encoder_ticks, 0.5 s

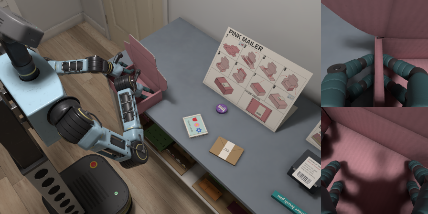R joints 26 25 -52 117 20 -83 124, 456 -28 825, 48 23 -85, 44 -90 0, 104, tips 19 -60 131, 19 60 131, -19 62 130, -19 -62 130. L joints 14 29 -45 121 -4 -77 141, 492 112 834, 73 -4 -69, -5 -100 1, 5, tips 19 15 129, 19 -6 129, -19 -6 129, -19 15 128. Torso joints 666. Base. Camera -57 -857 1981, 36 48 -80, 76 -65 -4
2346,2333,1451,3375,2275,1104,3457,104,19,-60,131,19,60,131,-19,62,130,-19,-62,130,2204,2381,1540,3427,2004,1173,3647,5,19,15,129,19,-6,129,-19,-6,129,-19,15,128,666,0,0,2048

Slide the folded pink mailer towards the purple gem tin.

2386,2317,1478,3411,2312,1026,3455,80,19,-47,131,19,47,131,-19,46,131,-19,-45,131,2230,2367,1539,3422,2042,1119,3639,0,19,8,127,19,7,122,-19,6,123,-19,8,125,664,0,0,2048
